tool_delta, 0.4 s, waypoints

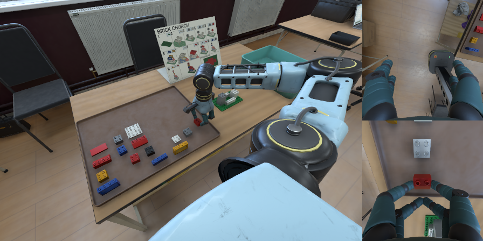R 94 499 429, 7 100 5, -57 0 82, 26, tips 19 -21 130, 19 21 131, -19 6 127, -19 -5 126. L -483 242 -65, 0 100 0, 72 0 70, 112, tips 19 66 131, 19 -66 131, -19 -66 131, -19 66 131. Head -44 50. Camera 556, 0 77 64, 100 0 0

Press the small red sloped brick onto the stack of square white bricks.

R464506490500500500484t500531484i500454468m500471478r500530477 L500500500500500500500
